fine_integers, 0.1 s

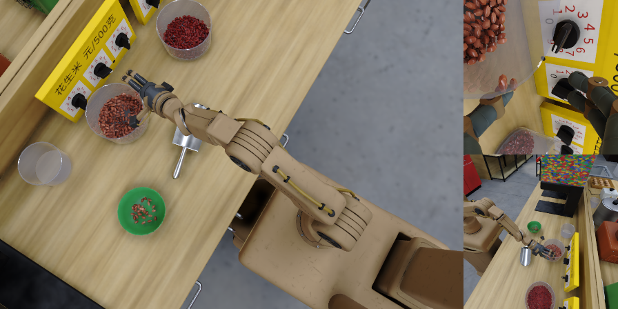R 625 -59 955, 86 -13 -50, 49 -7 87, 46, tips 0 -31 122, 10 30 123, -10 30 123. Camera 236 118 1842, 9 -16 -98, -86 -51 0
62478,-5943,95483,16754,14419,8313,4648,0,-3111,12241,967,2975,12314,-967,2978,12303

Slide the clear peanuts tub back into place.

62480,-5931,95485,16762,14413,8319,4623,0,-3143,12270,967,2932,12297,-967,2923,12287
